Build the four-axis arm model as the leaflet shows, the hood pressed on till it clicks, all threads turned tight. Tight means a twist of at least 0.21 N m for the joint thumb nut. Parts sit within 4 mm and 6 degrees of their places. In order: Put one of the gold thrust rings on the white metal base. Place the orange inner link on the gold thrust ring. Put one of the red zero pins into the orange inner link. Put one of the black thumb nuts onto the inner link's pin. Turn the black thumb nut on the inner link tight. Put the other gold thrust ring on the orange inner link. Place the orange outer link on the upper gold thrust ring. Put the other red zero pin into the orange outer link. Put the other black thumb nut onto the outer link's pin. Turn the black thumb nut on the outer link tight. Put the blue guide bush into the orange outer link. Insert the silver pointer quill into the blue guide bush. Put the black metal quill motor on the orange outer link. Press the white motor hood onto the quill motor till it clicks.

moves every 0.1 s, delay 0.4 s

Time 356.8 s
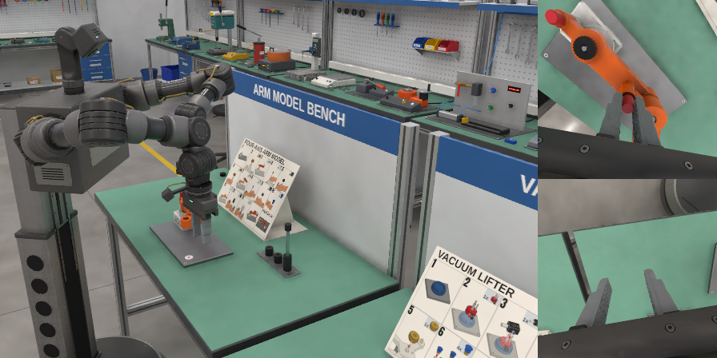C521 R450666577500600500442500581044e404575543 L429684692500600500590500456015e451588742

L500500500500499500515
hold
hold
hold
L500496500
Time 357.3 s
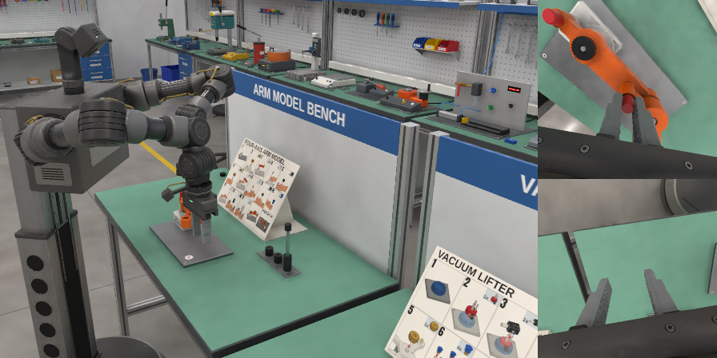C521 R450666577500600500442500581044e404575543 L429684692500600500590500456015e451589742

L500487500
L500477505500498500500
L500468512500495500500
L501473525500490499500
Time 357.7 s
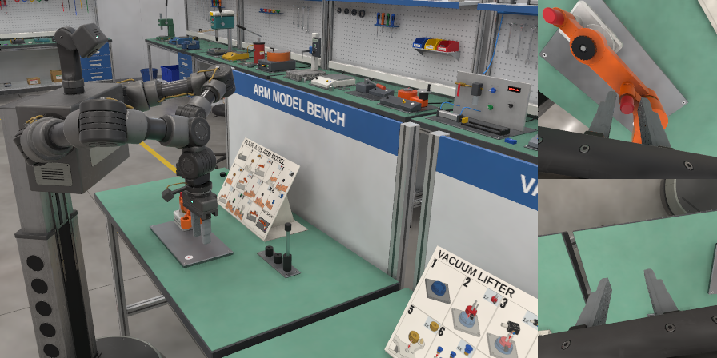C521 R450666577500600500442500581044e404575543 L429684692500600500590500457030e451589742

L502488541500485499500e487488545
L503503553500482500500
L504510556499482500500
L504512556500482499500e477505558
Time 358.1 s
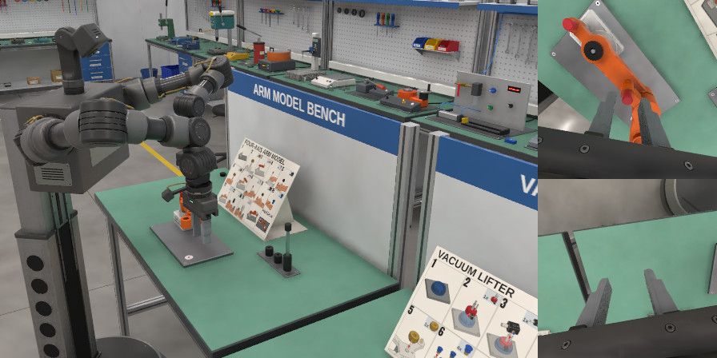C521 R450666577500600500442500581044e404575543 L429674696500600500592500461030e449582746

L503512555500482499500e472503554
L502512554500481499500e467509558
L502512555500481499500
L504513556500482499500
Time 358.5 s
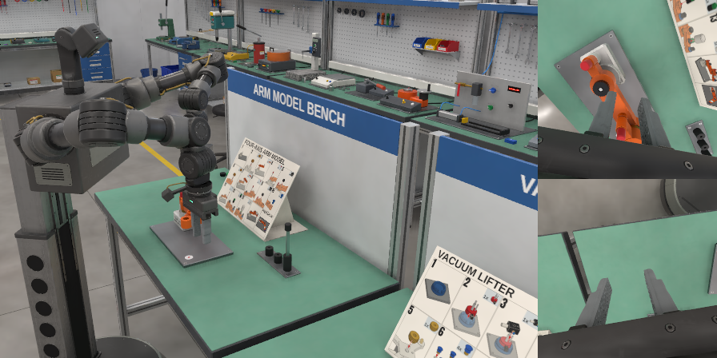C521 R450666577500600500442500581044e404575543 L431675717501600499599499486030e443582769

L504513556500482499500
L504513555500482499500
L503512554500482499500
L503511555500481499500
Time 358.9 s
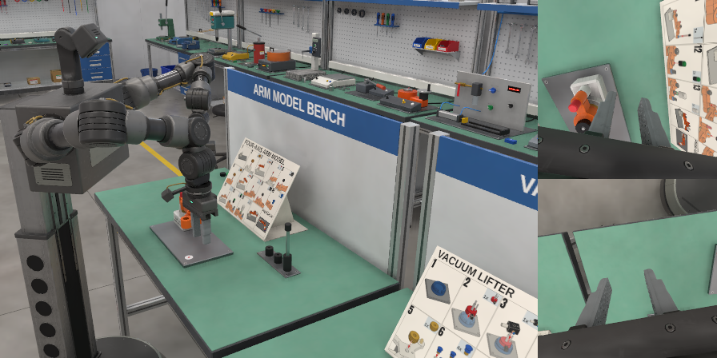C521 R450666577500600500442500581044e404576543 L432680740503600499599497513030e429586793

L504512555500481499500
L504512556499482499522
L504512556499482498500
L504512555500482498500
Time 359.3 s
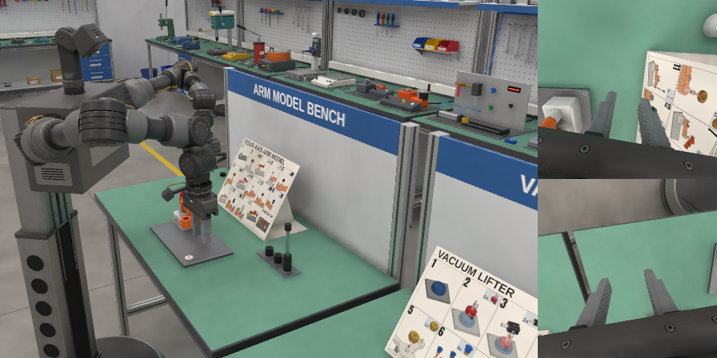C521 R450666577500600500442500581044e404575543 L433686763504600499592497538030e408595813

L504512555500481499500
L505512554500482499500
L506512555500482499500
L505512555499482499500
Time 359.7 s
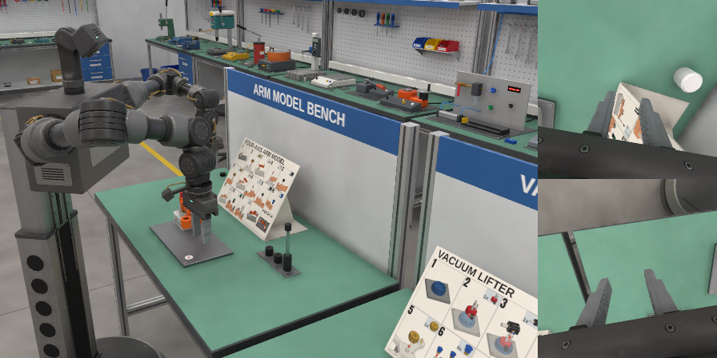C521 R450666577500600500442500581044e404575543 L435691787506600498579497561039e388604823

L505511555499482498500
L505512555499481498500
L506512555499481499500
L506511555499482499500
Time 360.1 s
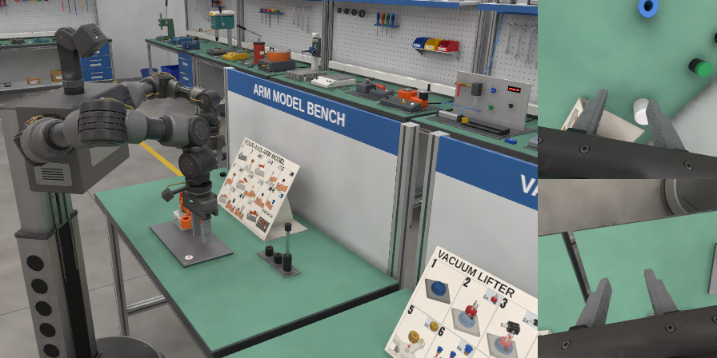C521 R450666577500600500442500581044e404575543 L436696807506600499562497578052e377609826

L507511555500482499500
L506512550500483499500
L506514542500485499500
L505515529500489499500
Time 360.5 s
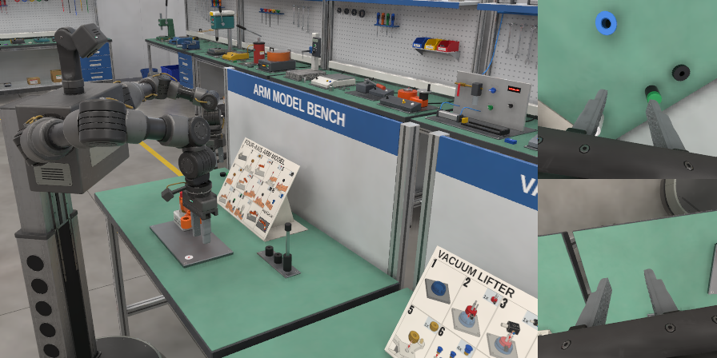C521 R450665577500600500442500581044e404575543 L437701830508600498539499592052e375610826

L504515514500494499500
L503512503
L502506499
hold
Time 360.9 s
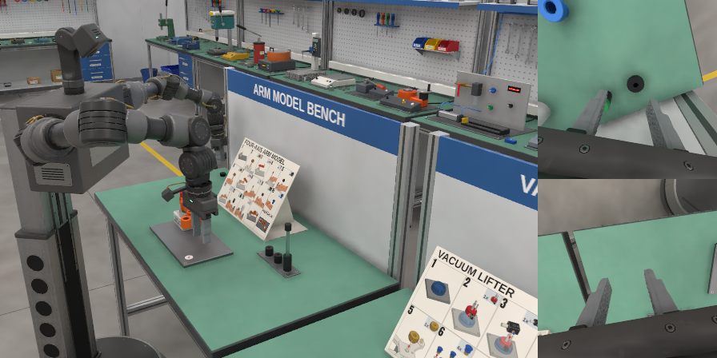C521 R450665577500600500442500581044e404575543 L438707853509600499513500599052e384609824

hold
hold
L501507500
L501515499
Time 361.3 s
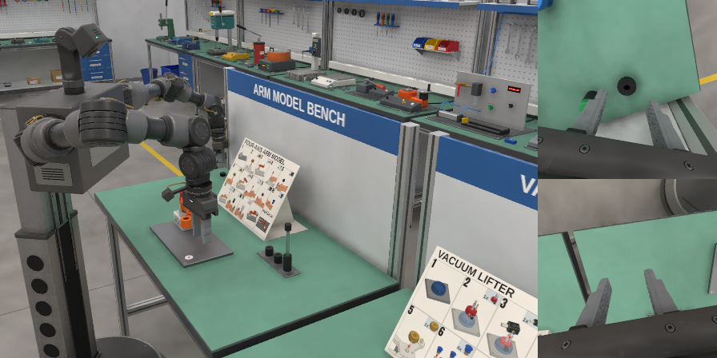C521 R450666577500600500442500581044e404575543 L439712855510600499510500599052e389611822

L502522499
L502525499
L501522500
L501516499
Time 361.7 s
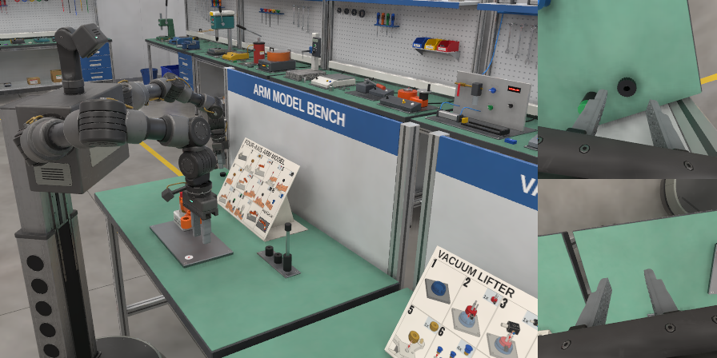C521 R450666577500600500442500581044e404575543 L439713855510600499510500599052e389611822

L500508499
hold
hold
L500499500500500499460
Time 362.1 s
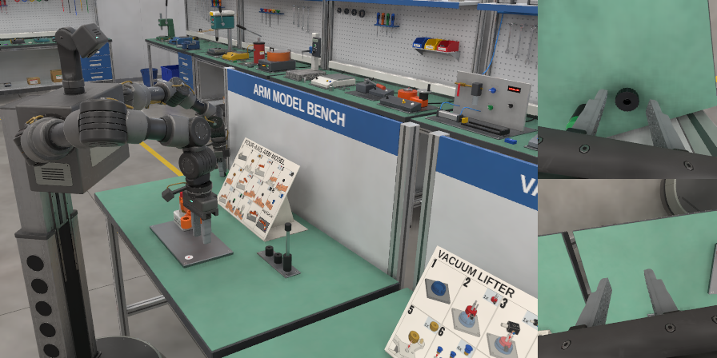C521 R450666577500600500442500581044e404575543 L440722855509600499510500599052e394615820

L500500500500500500460
L500500500500500500460
L500500500
L499500500500500500464
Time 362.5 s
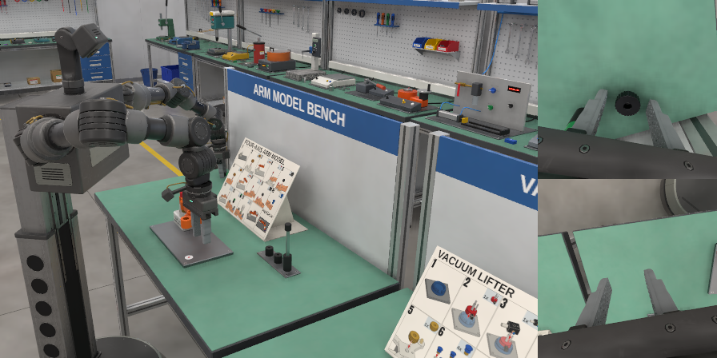C521 R450666577500600500442500581044e404575543 L440724854510600499510500599052e395617820

hold
hold
hold
hold
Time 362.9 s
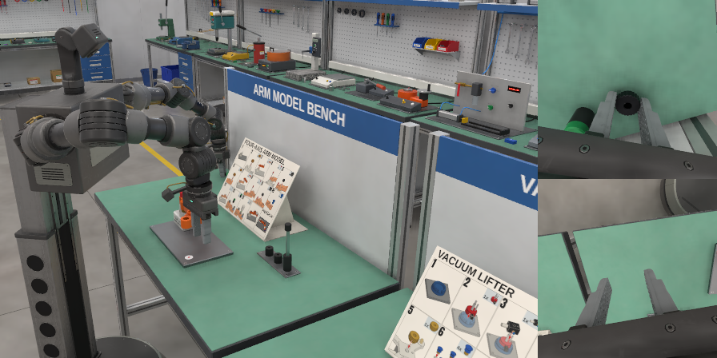C521 R450666577500600500442500581044e404575543 L440724855510599499510500599029e395617820

hold
L500491500
L500481499
L500469495500502500500
L499463487500504500500
L499465471500507500500
L499473456499509500500
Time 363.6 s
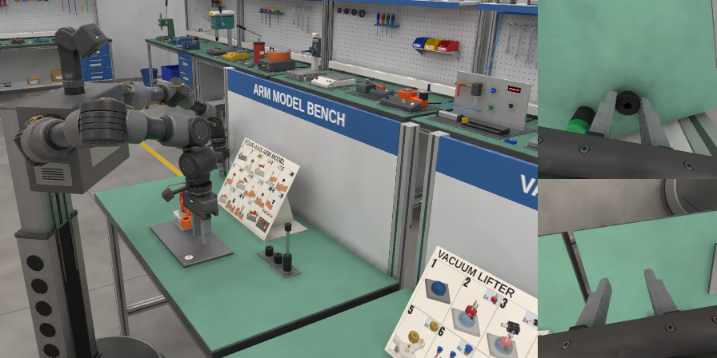C521 R450666577500600500442500581044e404575543 L440723855510599499510500599029e394616820

L499480448499510500500
L499484445500510500500
L499486443500511500500
L499487444499511501500
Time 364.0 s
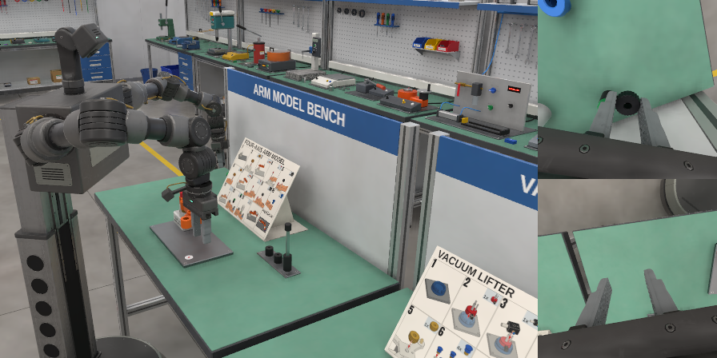C521 R450666577500600500442500581044e404575543 L439708846510599499517499598029e384610824

L499487443499510501500
L499487443499510500500
L498488443499510500500
L498488443499511500500
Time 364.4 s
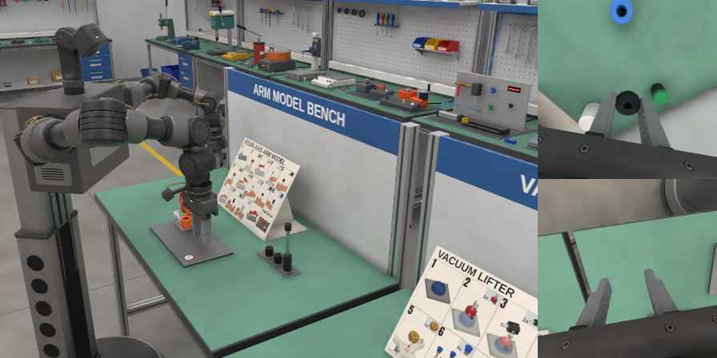C521 R450666577500600500442500581044e404575543 L439702824510599497532499595029e376609826

L499487443500510501500
L499487444500510501500
L499487444499510500500
Re500500500 L498488444499510500500e536492487
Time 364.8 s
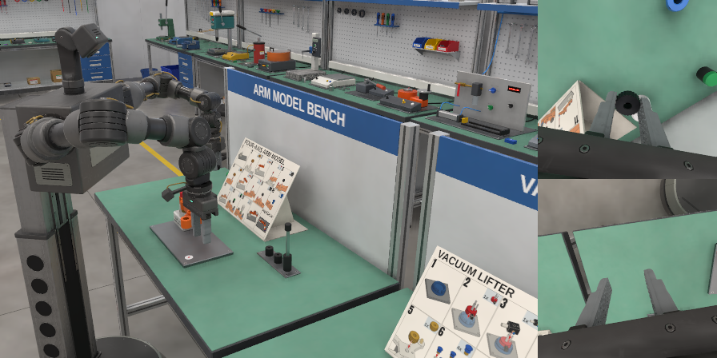C521 R450666577500600500442500581044e404575543 L438696800510599496545499589029e378608825

L498487443499511501500
L498487443500511501500
L498488443500510501500
L498487443499510500500e549482467
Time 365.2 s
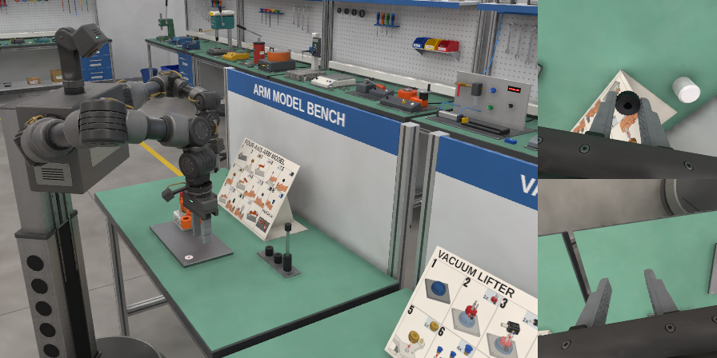C521 R450666577500600500442500581044e404575543 L438692780509599495556499583029e389607823

L498487444499510500500e549477462
L498486444499510500500e548472455
L498487444500511501500e547475449
L499487445500511500500e542478447
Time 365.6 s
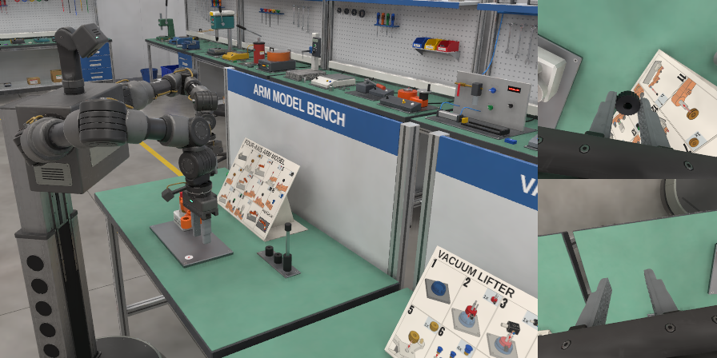C521 R450666577500600500442500581044e404575543 L437686754508600494569499572029e408603814

L499487444499510500500
L498487445499510500500
L497487445500510500500
L498487445500510500500
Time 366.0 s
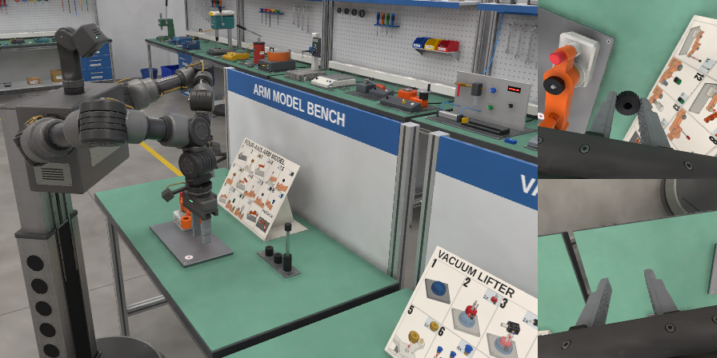C521 R450666577500600500442500581044e404576543 L437681731506600492579500561029e428592795

L498487445500510500500e517485444
L498487446499510500500e511485445
L499491452499509500500
L499496460499508500500
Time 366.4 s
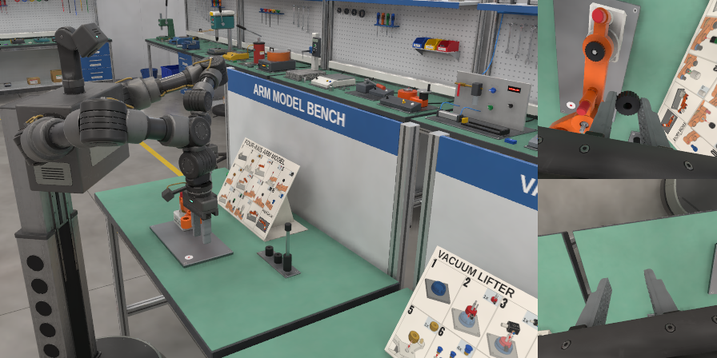C521 R450666577500600500442500581044e404575543 L436675708505599492587499549029e442585772

L499505476500505500500
L500511491500502500500
L500509499
L500504501
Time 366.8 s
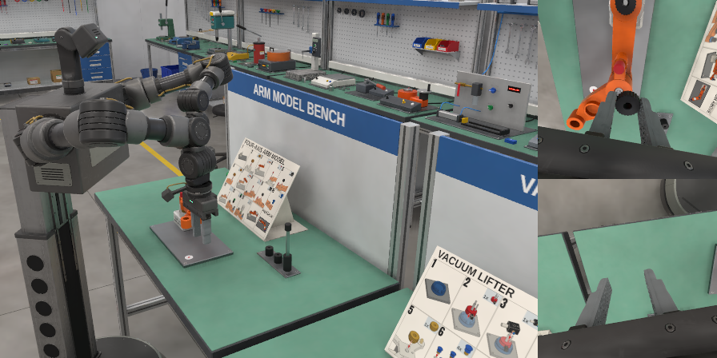C521 R450666577500600500442500581044e404575543 L436671686504599491593500536029e448580749

hold
hold
hold
L500506500
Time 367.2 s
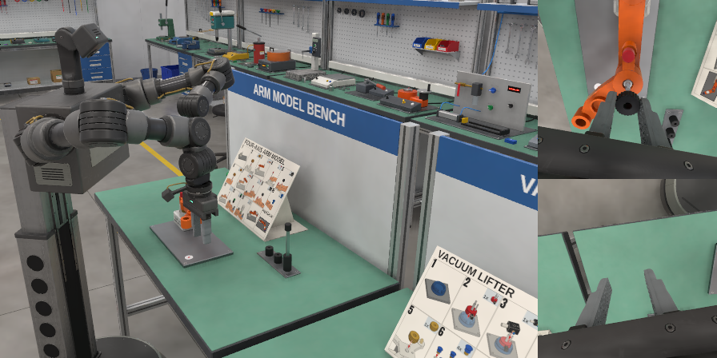C521 R450666577500600500442500581044e404575543 L435674682503600491594500533029e450583742

L499512500
L499513500
L499511499
L499510499
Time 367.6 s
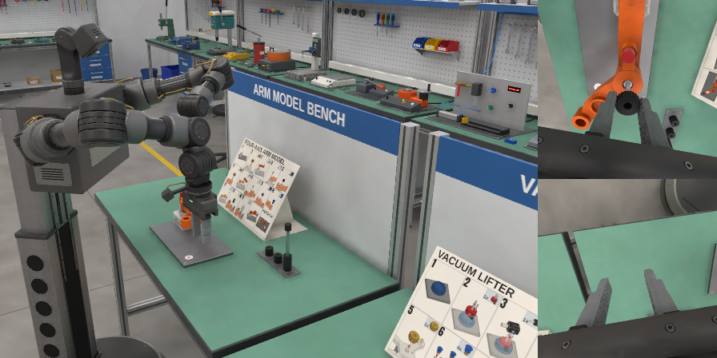C521 R450666577500600500442500581044e404575543 L435674682504599490594500533029e450583742

L499509500
L500508501
L500507500
L500504500
